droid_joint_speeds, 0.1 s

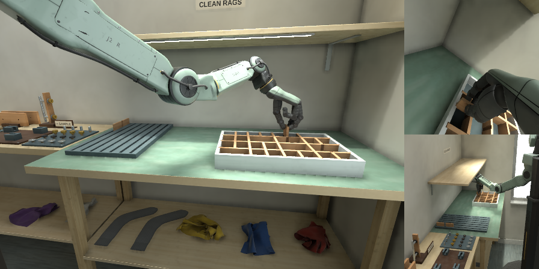R joints -19 53 51 -32 -77 52, 862 167 92, 8 -4 -100, 84 -54 9, 4, tips 19 44 148, 30 67 150, 8 68 149, -13 45 70. Torso joints 560. Base. Camera 255 -464 295, 35 89 -28, 93 -37 -2

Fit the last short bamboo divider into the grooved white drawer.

[0.00, 0.00, 0.00, 0.00, 0.00, 0.00, 1.00, 0.000, 0.000, 0.000, 0.000, 0.000, 0.000, 0.000, 0.000, 0.000, 0.000, 0.000, 0.000, 0.000, 0.000, 0.000, 0.00]
